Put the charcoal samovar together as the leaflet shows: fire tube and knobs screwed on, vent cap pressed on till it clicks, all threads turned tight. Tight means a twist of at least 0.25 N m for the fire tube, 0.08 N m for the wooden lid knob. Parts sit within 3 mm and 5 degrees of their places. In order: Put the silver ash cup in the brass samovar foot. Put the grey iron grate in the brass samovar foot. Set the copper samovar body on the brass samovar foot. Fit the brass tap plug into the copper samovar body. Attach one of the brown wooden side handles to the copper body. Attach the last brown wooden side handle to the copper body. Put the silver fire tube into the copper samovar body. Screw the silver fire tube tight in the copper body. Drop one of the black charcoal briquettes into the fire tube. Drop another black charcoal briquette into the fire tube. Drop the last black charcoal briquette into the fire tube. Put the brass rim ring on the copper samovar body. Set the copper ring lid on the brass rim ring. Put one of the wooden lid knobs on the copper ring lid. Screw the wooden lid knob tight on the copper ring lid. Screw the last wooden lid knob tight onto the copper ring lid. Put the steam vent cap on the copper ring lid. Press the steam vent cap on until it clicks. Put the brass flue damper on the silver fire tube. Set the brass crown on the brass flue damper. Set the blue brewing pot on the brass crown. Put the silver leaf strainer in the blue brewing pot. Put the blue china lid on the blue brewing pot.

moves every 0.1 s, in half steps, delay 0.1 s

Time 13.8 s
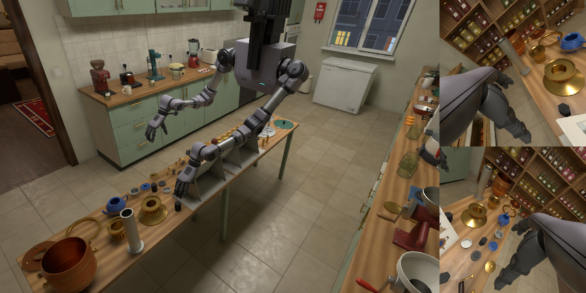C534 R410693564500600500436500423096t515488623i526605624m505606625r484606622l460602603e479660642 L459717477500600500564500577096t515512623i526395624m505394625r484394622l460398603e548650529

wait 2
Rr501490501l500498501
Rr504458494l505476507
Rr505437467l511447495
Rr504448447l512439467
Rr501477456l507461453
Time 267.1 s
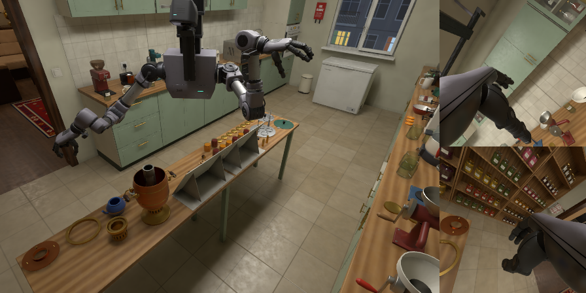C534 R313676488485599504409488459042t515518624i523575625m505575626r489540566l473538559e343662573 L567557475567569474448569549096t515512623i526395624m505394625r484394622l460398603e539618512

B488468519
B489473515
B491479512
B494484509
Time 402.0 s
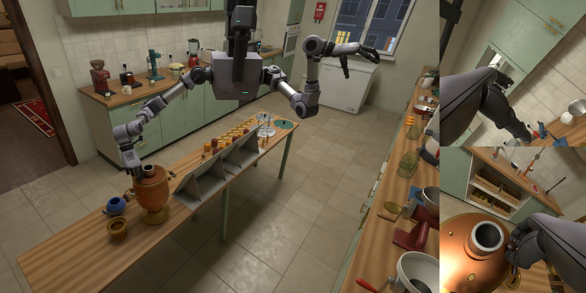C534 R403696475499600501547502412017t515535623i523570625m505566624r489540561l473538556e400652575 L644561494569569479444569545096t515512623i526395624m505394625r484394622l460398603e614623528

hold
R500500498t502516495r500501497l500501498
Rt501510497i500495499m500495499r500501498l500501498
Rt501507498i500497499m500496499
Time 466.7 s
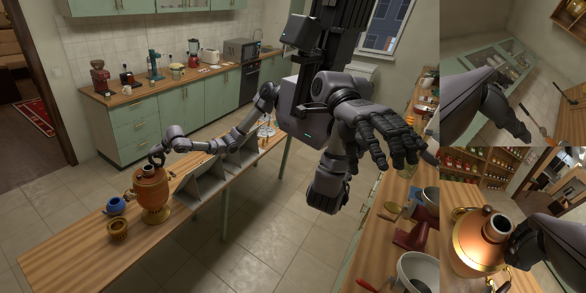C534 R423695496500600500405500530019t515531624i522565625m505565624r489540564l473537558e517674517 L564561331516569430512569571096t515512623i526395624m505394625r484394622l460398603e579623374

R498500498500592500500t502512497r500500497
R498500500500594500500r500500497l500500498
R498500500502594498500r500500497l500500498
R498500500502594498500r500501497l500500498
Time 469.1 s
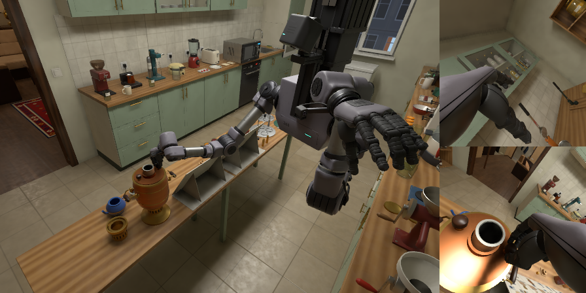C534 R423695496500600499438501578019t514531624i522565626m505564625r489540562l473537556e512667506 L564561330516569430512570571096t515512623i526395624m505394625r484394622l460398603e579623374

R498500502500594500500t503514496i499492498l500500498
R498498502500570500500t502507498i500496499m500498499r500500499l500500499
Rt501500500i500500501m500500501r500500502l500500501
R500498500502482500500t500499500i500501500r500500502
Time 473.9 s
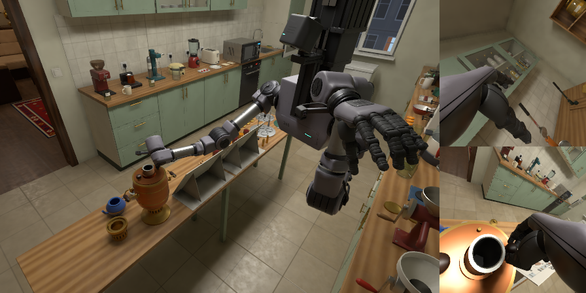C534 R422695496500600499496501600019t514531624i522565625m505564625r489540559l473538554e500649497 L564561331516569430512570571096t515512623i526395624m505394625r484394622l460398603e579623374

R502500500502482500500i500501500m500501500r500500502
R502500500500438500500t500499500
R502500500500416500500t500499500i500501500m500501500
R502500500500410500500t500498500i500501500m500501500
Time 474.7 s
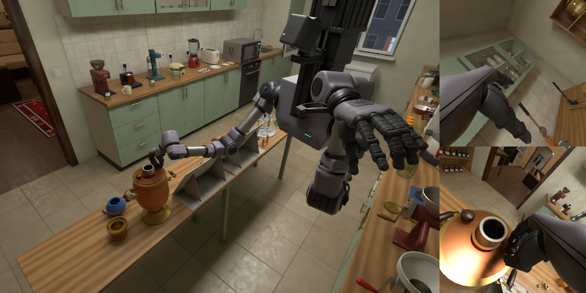C534 R423695496500600501411500545024t515528624i522567625m505567625r489540563l473537557e516673514 L564561330516569430512569571096t515512623i526395624m505394625r484394622l460398603e579623374

R502500500498432502500t500504500i500501500m500501500
R500500500t500502500i500499500m500499500
R498500500498518500500t501507498i500495499m500497499r500500498l500500499
R498500500500562500500t501512496i499492498m500493498r500500497l500500497
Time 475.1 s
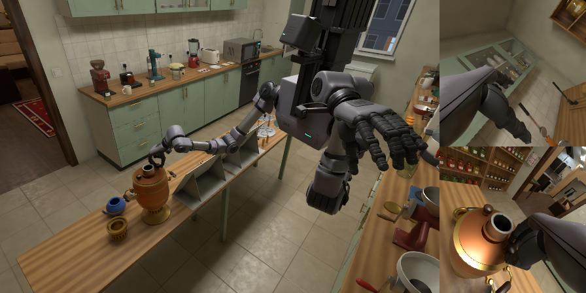C534 R423695496500600500403500523020t515530624i522566625m505565625r489540565l473538559e517676520 L564561331516569430512569571096t515512623i526395624m505394625r484394622l460398603e579623374

R498502498500586498500t502513496
R498500498500592500500t502514496i499493498m500494498r500500497
R498500500500592500500r500500497l500500498
R498500500500596500500l500500498
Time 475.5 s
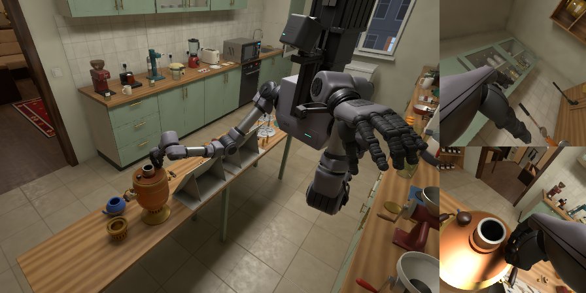C534 R423695496500600499431500573018t514531624i522565625m505564625r489540562l473538556e514670510 L564561331516569430512570571096t515512623i526395624m505394625r484394622l460398603e579623374

R498500500502594498500r500500497l500500498
R498500500502594498500t502513496l500500498
R498500500502566500500t501506498i500497499m500497499r500500499l500500499
R500498502502530500500t501500500i500501500m500499500r500500502l500500501
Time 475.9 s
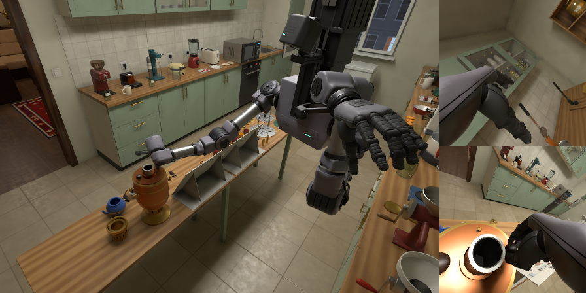C534 R422695496500600500495500600019t513531624i522565625m505564625r489540559l473538554e501649497 L564561330516569430512570571096t515512623i526395624m505394625r484394622l460398603e579623374

R502500500500482500500t501499500m500501500r500500502
R500500500500440500500i500501500
R502502500500416500500t500499500i500501500m500501500
R502500500500408500500t500498500i500501500m500501500
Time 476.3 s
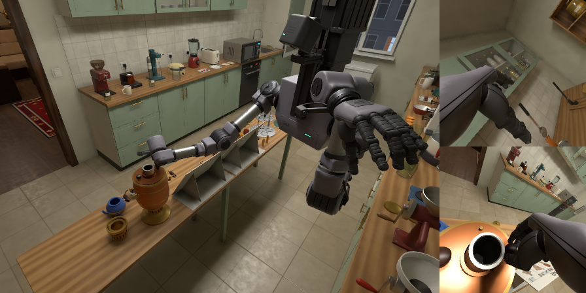C534 R422695496500600500462500592022t514529624i522567625m505566625r489540561l473538555e507661502 L564561330516569430512569571096t515512623i526395624m505394625r484394622l460398603e579623374

R502500500500406500500t500497500i500502500m500503499
R502500500500408500500t501499500i500501500m500500499r500500502l500500502
R502500500500408500500t501504500i500496500m500496500r500500506l500500505
R502502502500410500500m500497501r500500505l500500504
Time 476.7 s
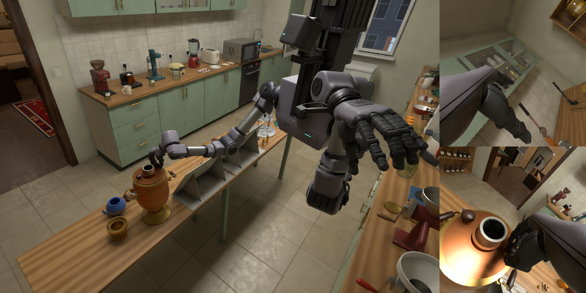C534 R423695496500600500411500545024t515528624i522568625m505567625r489540563l473537557e516673514 L564561330516569430512569571096t515512623i526395624m505394625r484394622l460398603e579623374

R502500500500434500500m500502500
R502500500498472500500t500501500i500499500m500499500
R500502498498520500500t500506498i500496499m500497499r500500499l500500499
R498502498498562500500t501511497i500494498m500493498r500500497l500500497
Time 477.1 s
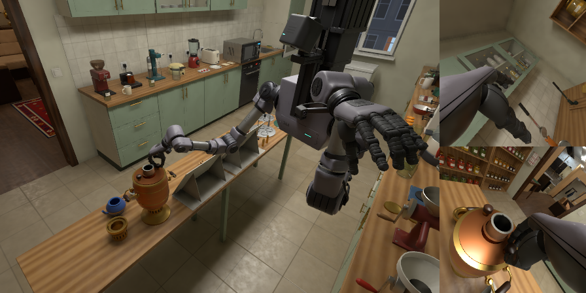C534 R423695496500600500403500524021t515530624i522566626m505565625r489540566l473538559e517675520 L564561331516569430512569571096t515512623i526395624m505394625r484394622l460398603e579623374

R498502498500586500500t501509497m500495498
R498500500500594500500t502510497r500500497
R498500500500592500500t502511497i500494499r500500497l500500498
R498500500502594500500t502512496m500495498l500500498
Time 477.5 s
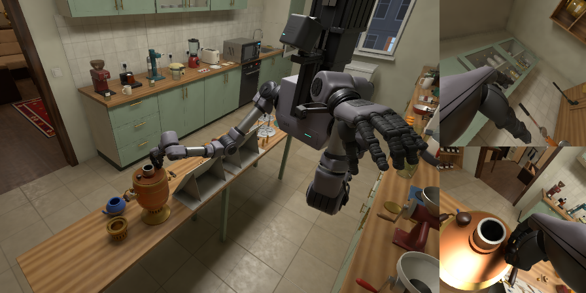C534 R423695496500600499438501578019t515531624i522565625m505564625r489540562l473538556e512667507 L564561330516569430512570571096t515512623i526395624m505394625r484394622l460398603e579623374

R498500500502594498500r500500497l500500498
R498500500500594498500t502513496r500501497l500501498
R500500502502570500500t502512497i499493498m500494498l500501498
R500498502502532500500
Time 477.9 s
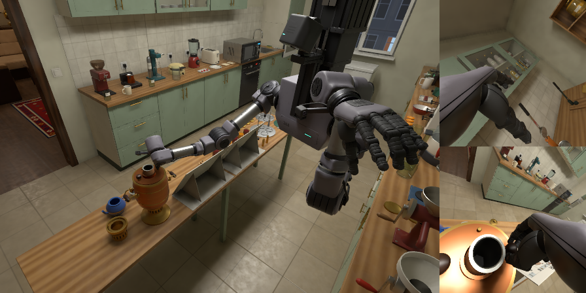C534 R422695496500600500496500600019t514531623i522565625m505564625r488541558l473538553e501649497 L564561330516569430512570571096t515512623i526395624m505394625r484394622l460398603e579623374

Rr500501498l500501498
hold
Ri500494498m500495498
Rt501506498i500497499m500498499
R500500500500498500500t500499500i500501500m500500499r500499501l500499501
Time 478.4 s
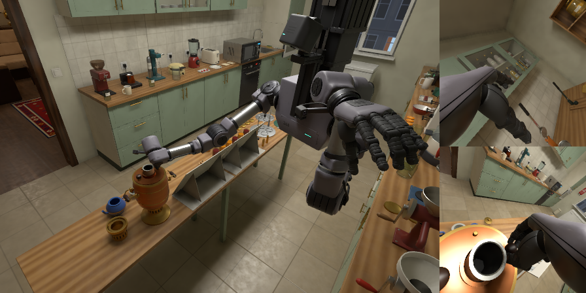C534 R422695496500600500499500600019t514531624i522565625m505564625r488542556l472539551e500648497 L564561330516569430512570571096t515512623i526395624m505394625r484394622l460398603e579623374

R500500500500474500500m500501500
R502500498500438500500t500499500i500501500
R504502499500416500500i500501500m500501500
R504502501500408500500t500498500i500502500m500502500
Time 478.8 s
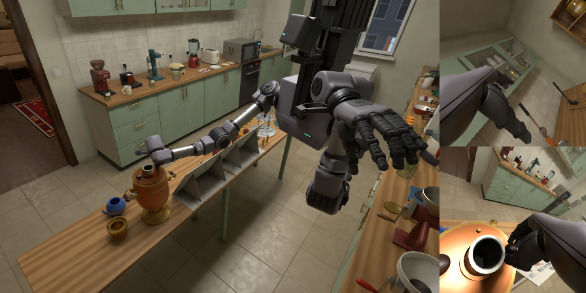C534 R422695496500600500470500595022t514529624i522567625m505565625r488541557l473538552e507661502 L564561330516569430512569571096t515512623i526395624m505394625r484394622l460398603e579623374

R502500500500406500500i500502500m500503500
R502500500500406500500i500500499m500501501r500500503l500500502
R500502500500408500500t501503501i500496500m500497501r500499509l500499507
R500502500500408502500
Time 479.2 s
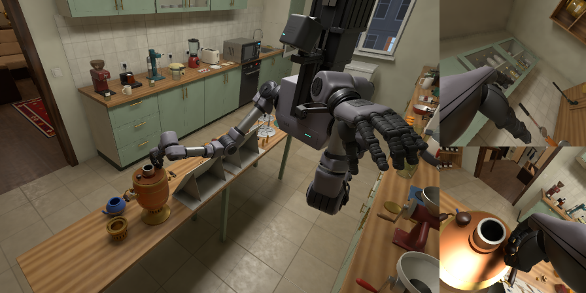C534 R423695496501600500415500553026t514528624i522568625m505568625r488541559l473538554e516673514 L564561330516569430512569571096t515512623i526395624m505394625r484394622l460398603e579623374

R502500500498432502500t500504500m500495499
Rt500502499i500500499m500498499r500500501
R498500498498520500500t500507498i500497499m500497499r500500498l500500499
R498500498498562500500t501512496i500494498m500495498r500500497l500500497
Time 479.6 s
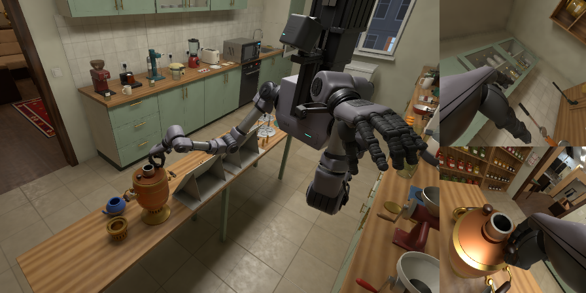C534 R423695496500600500402500519021t515529624i522566625m505564625r489540566l473537559e517676520 L564561331516569430512569571096t515512623i526395624m505394625r484394622l460398603e579623374

R498500498500586500500t502514496r500500497
R498500500500592500500t502514496i499493498m500494497r500500497l500500497
R496500499500592500500m500494498r500500497l500500498
R496500499502594498500r500500497l500500498
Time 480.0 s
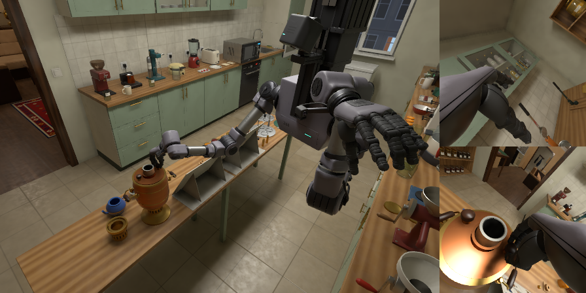C534 R423695496500600499431501573018t514531624i522565625m505564625r489540562l473537556e512667507 L564561330516569430512570571096t515512623i526395624m505394625r484394622l460398603e579623374

R498500500502594498500t503513496r500500497l500500498
R498500500500596500500i500494499
R500498500500568500500t502506498i500497499m500497499r500500499
Rt500499500i500499500m500499500r500500502l500500501
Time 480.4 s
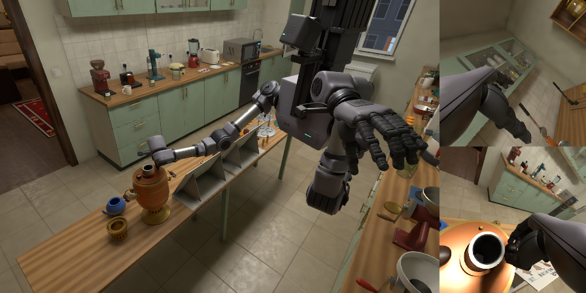C534 R422696496500600499486501599018t514531624i522565625m505564625r489540559l473537554e503653499 L564561330516569430512570571096t515512623i526395624m505394625r484394622l460398603e579623374

R500500500502482498500i500500499m500501500r500500502
R500500500502440500500t499499500i500501500
R502500498500416500500m500501500
R504500501500408500500t500499500i500502500m500501499
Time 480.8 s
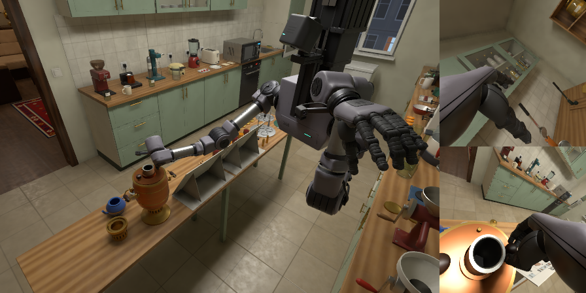C534 R422695496500600500477500597022t514529624i522566625m505566625r489540561l473537555e504656499 L564561330516569430512570571096t515512623i526395624m505394625r484394622l460398603e579623374

R502500500500406500500t500498500i500502500m500502499
R502502500500408500500t502499501m500501500r500500502l500500502
R502502500500410500500t501503501i500497501m500496501r500500505l500500505
R502500500498410500500t501504500m500496500r500500505
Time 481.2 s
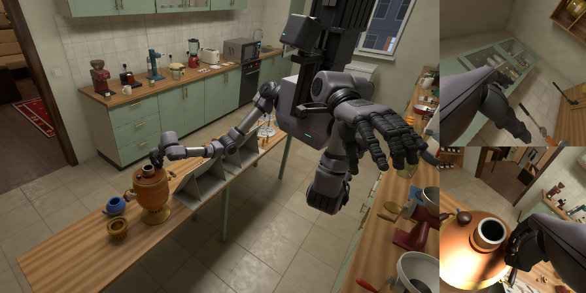C534 R423695495500600500415500553025t514528624i522569625m505567625r489540562l473537556e516673514 L564561330516569430512569571096t515512623i526395624m505394625r484394622l460398603e579623374

R502500500498432502500t500504500i500496500m500501500
R500500500t500502499i500498499m500499499
R498500500498520500500t501507498i500496499m500496499l500500499
R498500500498562498500t501511497i500494499m500493499r500500497l500500497
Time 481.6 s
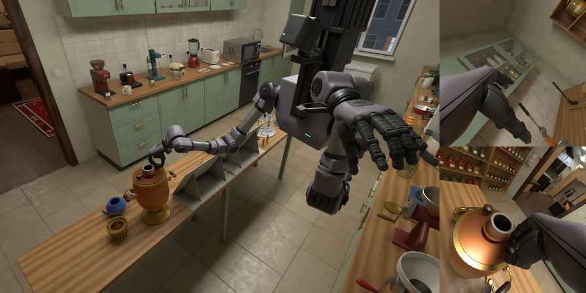C534 R423695496500600500402500519021t515530625i522566625m505566625r489540566l473537560e517676520 L564561331516569430512569571096t515512623i526395624m505394625r484394622l460398603e579623374

R498500498500586498500t501510498m500495499
R498500498502594500500t502511497r500500497
R498500500502594500500t502513496i500494498m500495498r500500497l500500498
R498500500500592500500t503514496m500494498r500500497l500500498
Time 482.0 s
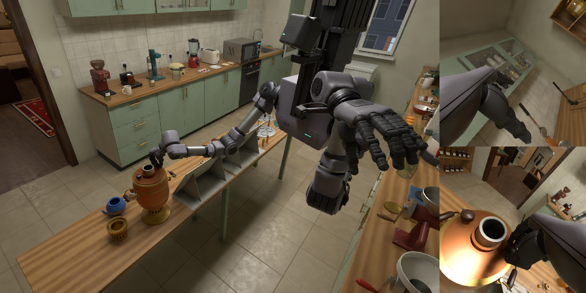C534 R423695496500600500431500572019t514531624i522565626m505564625r489540563l473537557e512667506 L564561330516569430512570571096t515512623i526395624m505394625r484394622l460398603e579623374

R498500500500594500500t502515495i499493498m500494497l500500498
R498500502502592498500t503514496r500500497l500500498
R498500502502570498500t501507498i500497499m500497499r500500499l500500499
Rt500499500i500501500m500500501r500500501l500500501
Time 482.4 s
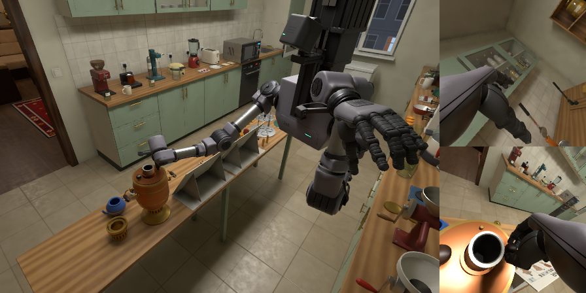C534 R422695496500600500491500600018t514531624i522565625m505564625r489540559l473538554e501649497 L564561330516569430512570571096t515512623i526395624m505394625r484394622l460398603e579623374

R502500500500482500500
R502500500500440500500t500499500i500501500m500501500
R502502500500416500500t500499500i500501500
R502500500500410500500t500498500i500502500m500502499
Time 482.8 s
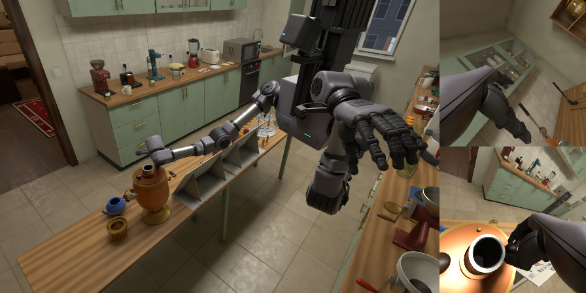C534 R422695496500600500469500595022t514529624i522567625m505565626r489540561l473538555e507661502 L564561330516569430512569571096t515512623i526395624m505394625r484394622l460398603e579623374

R502500500500408500500t500496500i500504500m500504500
R502502500500406500500t501500500i500501500m500501500r500500503l500500502
R502500500500408500500t501505500i500495500m500495500r500500505l500500504
R502500500500408502500i500495500m500495500r500500505
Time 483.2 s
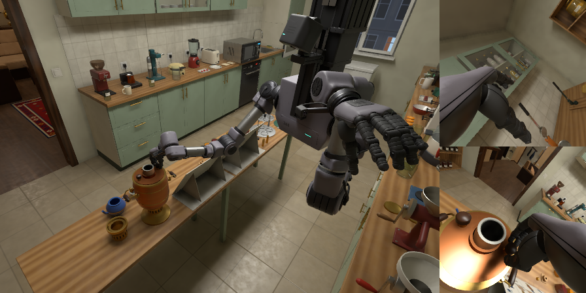C534 R423695496501600500420500560027t514527624i523570625m505568625r489540561l473537556e514671511 L564561330516569430512569571096t515512623i526395624m505394625r484394622l460398603e579623374

R502500500498434502500i500495500m500497500
R500500500498472500500t500503499i500498499m500498499
R498502498498520500500t501508497i500495498m500496498r500500498l500500499
R498502498498562500500t501513496i499493498m500494497r500500497l500500497
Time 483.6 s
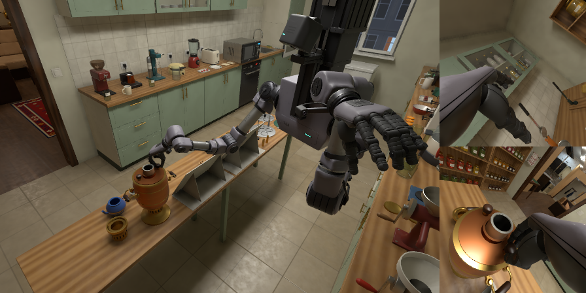C534 R423695496500600500402500519020t515530625i522566625m505564626r489540566l473538559e517676520 L564561331516569430512569571096t515512623i526395624m505394625r484394622l460398603e579623374

R498500498500586500500t502515496
R498500498500594500500t502514496m500494498r500500497
R498500500500594500500r500500497l500500498
R498500500502596498500l500500498
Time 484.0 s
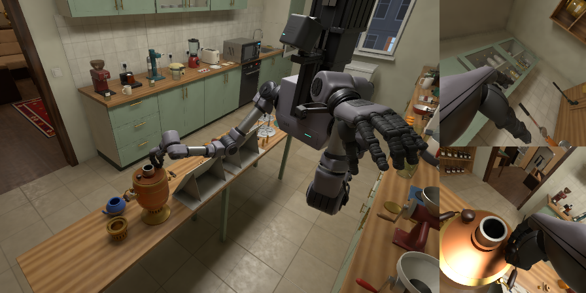C534 R423695496500600499431501573018t514531624i522565625m505564625r489540562l473538556e512667506 L564561330516569430512570571096t515512623i526395624m505394625r484394622l460398603e579623374

R498500500502594498500r500500497l500500498
R498500500500592500500t503513496l500501498
R500500502500568500500
R500498502502532498500r500501498l500501498
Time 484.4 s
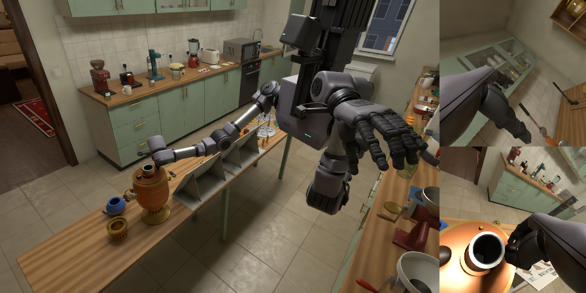C534 R422695496500600499491501600018t514531624i522565625m505564625r489540559l473538554e501650497 L564561330516569430512570571096t515512623i526395624m505394625r484394622l460398603e579623374

hold
hold
Rm500495498r500501499l500501499
Rt501506498i500497499m500498499
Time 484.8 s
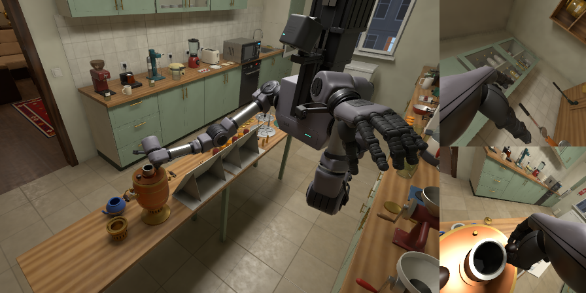C534 R422695496500600500499500600018t515531624i522565625m505564625r488541557l473539552e500647497 L564561330516569430512570571096t515512623i526395624m505394625r484394622l460398603e579623374

R500500500500492500500t499500500i500501500m500501500r500500501l500500501
R500500500500460500500t500499500r500499501l500499501
R502500498500426500500i500501500m500501500
R504502499500410500500t500499500i500501500
